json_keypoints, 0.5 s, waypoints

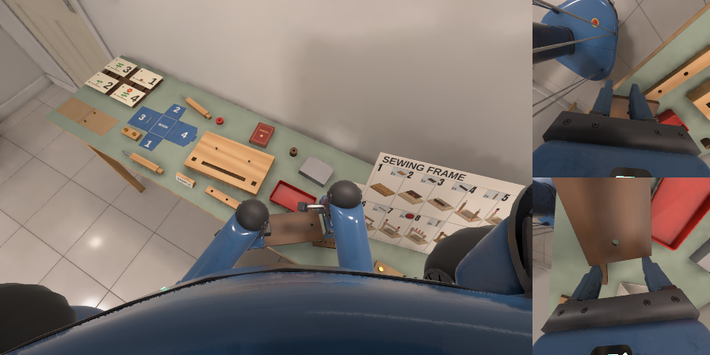R 300 -221 65, 0 -2 -100, 100 -1 0, 70. L 278 6 63, 0 2 -100, 100 -1 0, 31. Base. Camera 93 -8 829, 45 -5 -89, -12 -99 0
{"right": {"points": [300.2, -219.6, 184.7, 255.1, -221.0, 64.7, 345.3, -221.8, 64.7]}, "left": {"points": [278.1, 3.8, 182.9, 303.3, 6.0, 62.9, 252.6, 6.7, 63.0]}, "base": [0.0, 0.0, 0.000]}

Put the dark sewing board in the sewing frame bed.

{"right": {"points": [308.4, -211.7, 185.0, 263.5, -210.9, 65.0, 353.4, -214.1, 65.0]}, "left": {"points": [290.7, 7.5, 184.1, 315.7, 7.0, 64.0, 265.1, 9.1, 64.2]}, "base": [0.0, 0.1, 0.000]}
